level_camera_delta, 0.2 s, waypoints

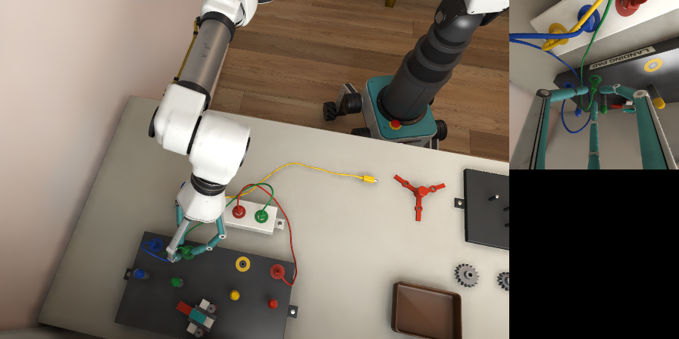R -149 695 110, -33 86 -39, 49 -20 -85, 27, tips 0 -20 199, 17 9 199, -18 10 199. Base. Camera 1556, -1 93 38, 100 1 0

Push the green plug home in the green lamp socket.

R500500499496511493501t500500500i501501500m500501501 B500500500
